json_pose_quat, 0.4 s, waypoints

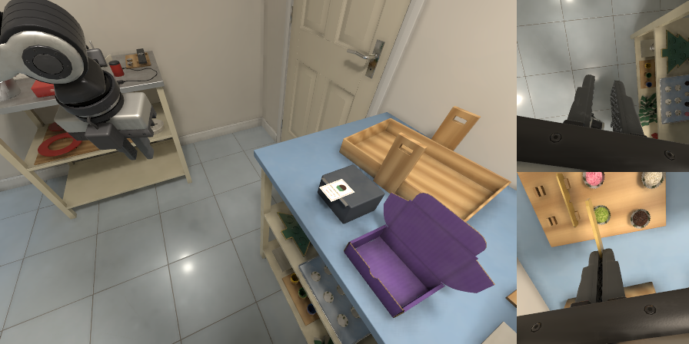R 341 -589 162, 5 -8 -100, -50 86 -9, 2. L 412 260 245, 31 6 -95, 19 -98 0, 20. Base. Camera 121 9 512, 70 8 -71, 11 -99 0
{"right": {"position": [0.341, -0.589, 0.162], "rotation": [0.013, -0.261, 0.964, -0.044], "gripper": 0.002}, "left": {"position": [0.412, 0.260, 0.245], "rotation": [0.015, -0.983, -0.095, -0.157], "gripper": 0.020}, "base": [0.000, 0.000, 0.000]}

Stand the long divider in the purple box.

{"right": {"position": [0.330, -0.441, 0.236], "rotation": [0.005, -0.260, 0.965, -0.024], "gripper": 0.004}}
